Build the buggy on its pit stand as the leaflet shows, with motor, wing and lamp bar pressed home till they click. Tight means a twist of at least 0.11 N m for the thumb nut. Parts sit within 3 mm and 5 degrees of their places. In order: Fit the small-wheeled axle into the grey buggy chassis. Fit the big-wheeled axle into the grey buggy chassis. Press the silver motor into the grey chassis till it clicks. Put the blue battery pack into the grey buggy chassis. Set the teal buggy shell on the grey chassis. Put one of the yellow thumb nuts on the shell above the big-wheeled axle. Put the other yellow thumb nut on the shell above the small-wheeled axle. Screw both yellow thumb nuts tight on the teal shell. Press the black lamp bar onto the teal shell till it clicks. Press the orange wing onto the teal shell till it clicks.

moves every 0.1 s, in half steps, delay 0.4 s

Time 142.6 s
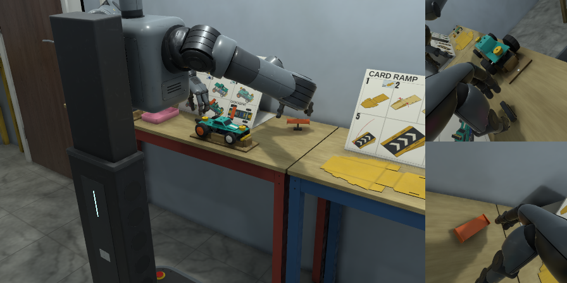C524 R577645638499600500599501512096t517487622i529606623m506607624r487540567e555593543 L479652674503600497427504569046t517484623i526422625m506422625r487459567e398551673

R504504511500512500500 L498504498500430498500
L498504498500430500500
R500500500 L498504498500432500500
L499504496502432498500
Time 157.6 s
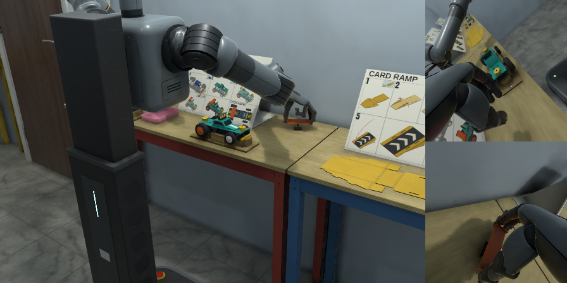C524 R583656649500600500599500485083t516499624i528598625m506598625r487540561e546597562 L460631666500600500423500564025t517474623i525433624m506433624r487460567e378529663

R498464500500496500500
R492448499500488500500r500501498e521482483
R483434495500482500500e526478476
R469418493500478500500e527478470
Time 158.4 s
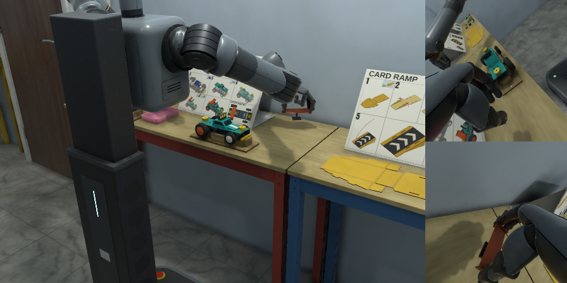C524 R579640648500600501600500497083t516499624i528598625m506598625r487542556e552592556 L460631666500600500423500564025t517474623i525433624m506433624r487460567e378529663

R383462484500466502500
R379474483498468502500
R377484483498468502500
R375494483500468502500e490512513
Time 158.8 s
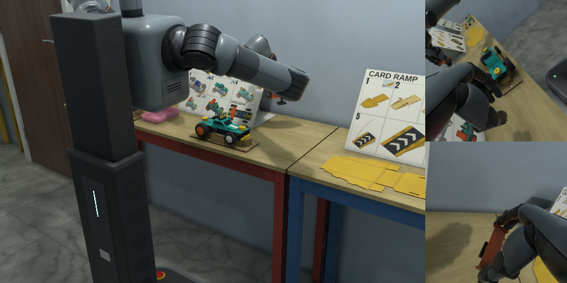C524 R559625645500600501598500521083t517499624i528598625m506598625r486543556e555590551 L460631666500600500423500564025t517474623i525433624m506433624r487460567e378529663

R375502483500468502500e489512517
R377512483500466502500
R379522483500468502500
R383534482500468502500
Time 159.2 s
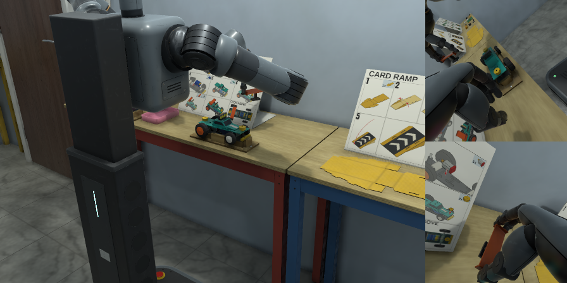C524 R532621641499600501590500545083t517499624i528598625m506598624r486543556e553593551 L460631666500600500423500564025t517474623i525433624m506433624r487460567e378529663

R397544484500470502500
R423550488500474502500e484514510
R451550492500480502500e491508503
R476544496500486502500
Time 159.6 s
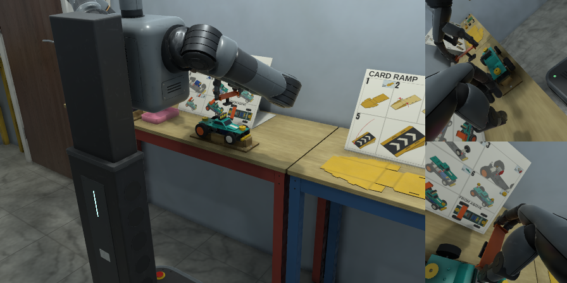C524 R506625637499600500576500565083t517499624i528598625m506598624r486543556e549597556 L460631666500600500423500564025t517474623i525433624m506433624r487460567e378529663

R492530499500492502500
R498514500
hold
hold
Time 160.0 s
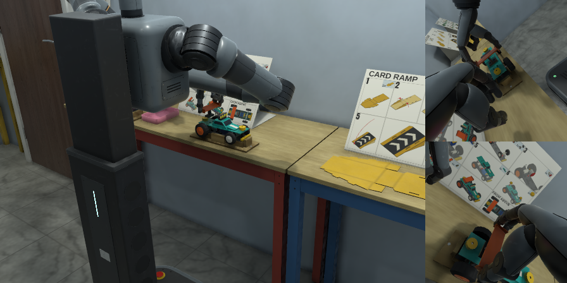C524 R493636636499600500564501576083t517499624i528598625m506598624r486543556e546600557 L460631666500600500423500564025t517474623i525433624m506433624r487460567e378529663

hold
R510502504502498500500
R517506507504498501500
R516506504
R508504501
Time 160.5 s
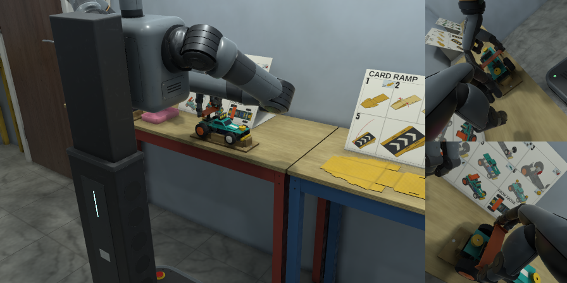C524 R493638636498600500563501577083t517499624i528598625m506598624r486543556e546600556 L460631666500600500423500564025t517474623i525433624m506433624r487460567e378529663

R502504500
R500508500
R498510500
R498512500
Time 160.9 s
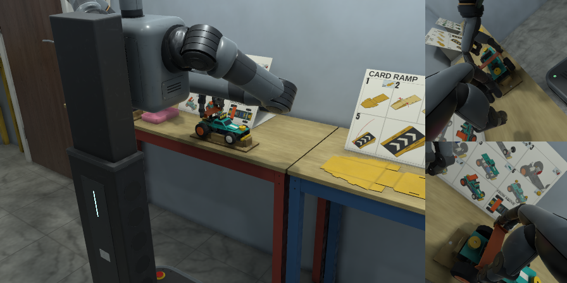C524 R496639637498600501563500578083t517499624i528598625m506598624r486543556e548600554 L460631666500600500423500564025t517474623i525433624m506433624r487460567e378529663

R500512500
R500516498
R500522498500500500500
R500526498
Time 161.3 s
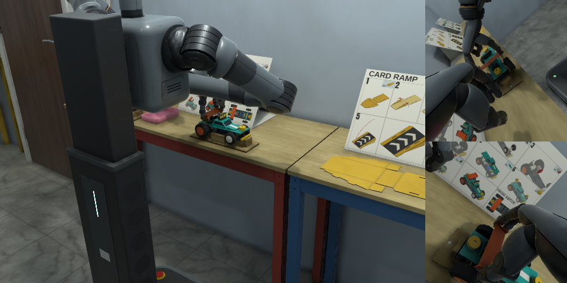C524 R496641637498600501563500578083t517499624i528598625m506598624r486543556e547600554 L460631666500600500423500564025t517474623i525433624m506433624r487460567e378529663

R502526498t501536499m500482500
hold
hold
R500516498t501527500i499486501m500487500
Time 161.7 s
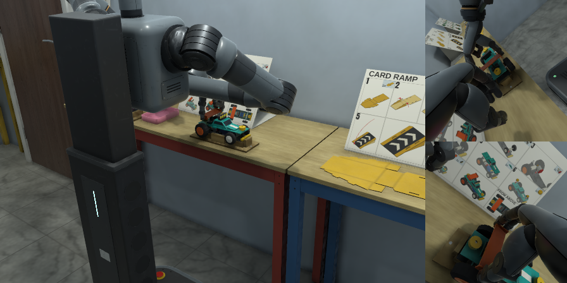C524 R496641637499600503563499578083t517498624i528598625m506598624r486543556e547601554 L460630666500600500423500564025t517474623i525433624m506433624r487460567e378529663

R500506498t501509501i500495501m500495500
R502502498t500499500i500501500m500501500e504494503
R500500498t500499500i500501500
R500498498t500499500i500501500m500501500
Rt500499500i500502500m500502500
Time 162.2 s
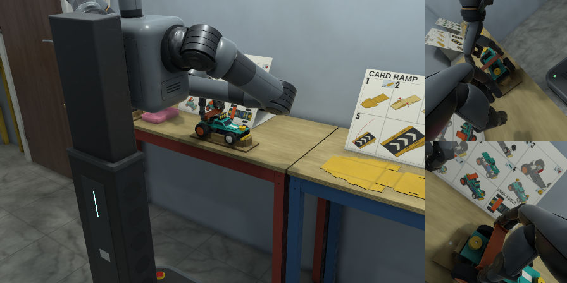C524 R496641637498600502563499578084t516498623i528598625m506598624r486543556e547601554 L460631666500600500423500564025t517474623i525433624m506433624r487460567e378529663

Rt500496500m500505500r500499502
Rt500492499i500504500m500508501r500499505
Ri500504499m500505501r500498506
Ri500503499m500502500r500498506
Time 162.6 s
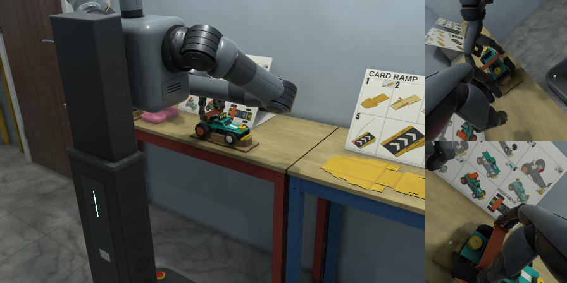C524 R496641637498600502563500578089t516495623i529600624m506600624r486543556e547600554 L460631666500600500423500564025t517474623i525433624m506433624r487460567e378529663

Rr500499505 Lt500504500i500496500m500496500
R500492500i500501500 Lt500509501i501490501m500490501
R500482500r500500502 Lt500514501i501485501m500486501
R500472500 Lt500517500i502483500m500484500
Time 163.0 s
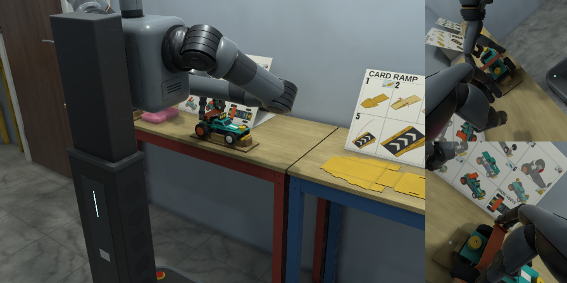C524 R496641637498600502563500578096t516488622i529605624m506607625r487541562e548600554 L460631666500600500423500564025t517474623i525433624m506433624r487460567e378529663

R502464498500498500500 Lt500518500i502483500m500483500
R515452494500492500500 Lt500518500i502483500m500483500
R532446489500484500500 Lt500517499i501487500m500483500
R565454484498476498500e550446441 Lt500513497i501491499m500486499
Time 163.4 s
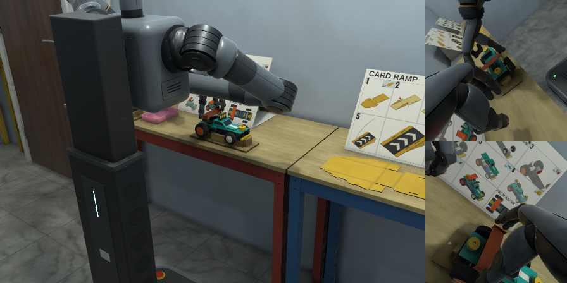C524 R496638637498600502563500578096t516487622i529607623m506607624r487540566e548599555 L460631666500600500423500564048t517485624i527420625m506421625r487460567e378529663

R596470479498470498500e555434405 Li501493498
R612486471500466500500e547426378
R614496459500466500500e533420367
R605500439500466500500e515406363 Li500499500
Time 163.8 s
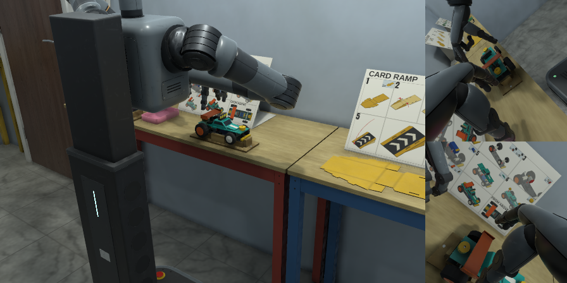C524 R501628635498600502556500583096t516487622i529606623m506607624r487540566e555592548 L460631666500600500423500564093t517508623i529399625m506398625r487460567e378529663

R587502424500468500500e498396372
R554500438500478498500
R526500462500486500500e486466445
R514502474500490500500e482512459
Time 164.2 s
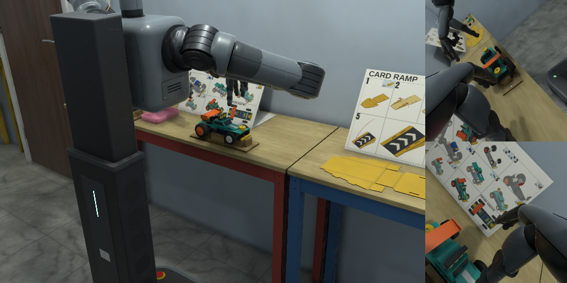C524 R525625628499600500533500594096t516487622i529606623m506607624r487540566e562574520 L460631666500600500423500564096t516513621i529394623m506393624r487460567e378529663

R510502477500490500500e471568455
R510500475500492500500e453616450
R517500470500494498500e436634458
R519498469500494498500e421638474
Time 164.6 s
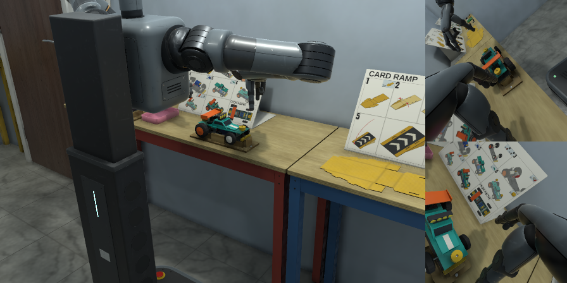C524 R536625615500600500516500599096t516487622i529606623m506607624r487540566e559565504 L460631666500600500423500564096t516513621i529394623m506393624r487460567e378529663

R517498470500492498500e402644493
R517500468498492498500e380650520
R517500466498492498500e369638546
R514500464498490498500e377608562
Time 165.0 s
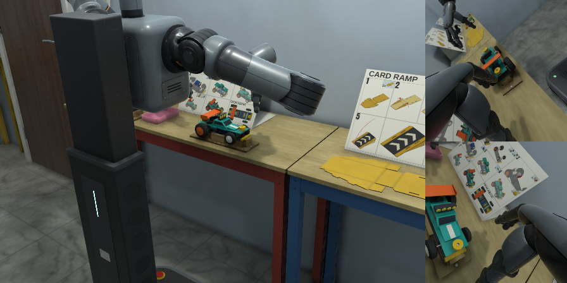C524 R539625610500600501510499599096t516487622i529606623m506607624r487540566e546592495 L460631666500600500423500564096t516513621i529394623m506393624r487460567e378529663

R514500464496490497500e394578567
R511502465496490499500e417552564
R511502471498490500500e441534554
R506500487e471516532
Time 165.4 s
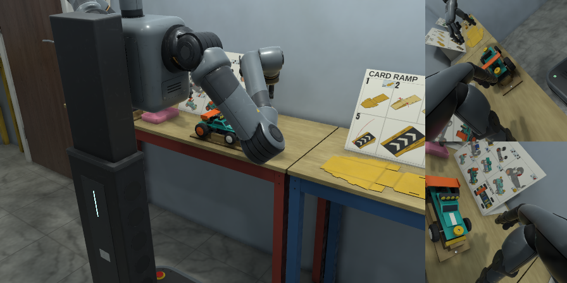C524 R542625602500600501504499600096t516487622i529606623m506607624r487540566e518620502 L460631666500600500423500564096t516513621i529394623m506393624r487460567e378529663

R500498498e494504513
hold
hold
hold
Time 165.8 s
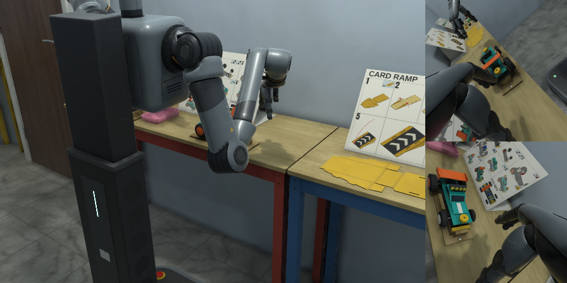C524 R545626595500600501496499600096t516487622i529606623m506607624r487540566e504628512 L460631666500600500423500564096t516513621i529394623m506393624r487460567e378529663

hold
hold
hold
hold
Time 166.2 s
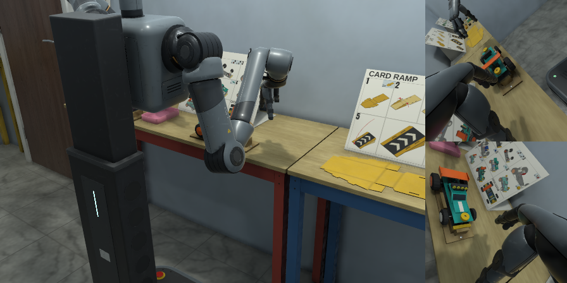C524 R545626595500600500496500600096t516487622i529606623m506607624r487540566e505628512 L460631666500600500423500564096t516513621i529394623m506393624r487460567e378529663

hold
hold
hold
hold
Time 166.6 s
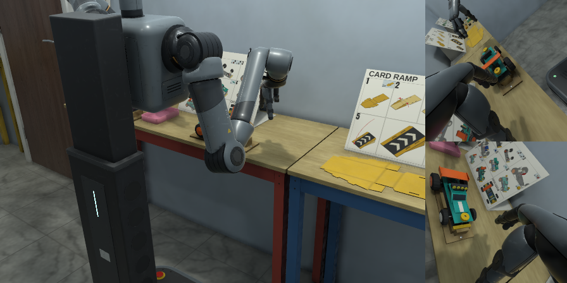C524 R545626595500600500496500600096t516487622i529606623m506607624r487540566e505628513 L460631666500600500423500564096t516513621i529394623m506393624r487460567e378529663

hold
hold
hold
hold
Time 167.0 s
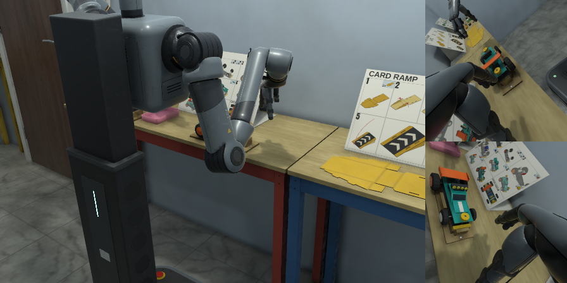C524 R545626595500600500496500600096t516487622i529606623m506607624r487540566e505628513 L460631666500600500423500564096t516513621i529394623m506393624r487460567e378529663

done
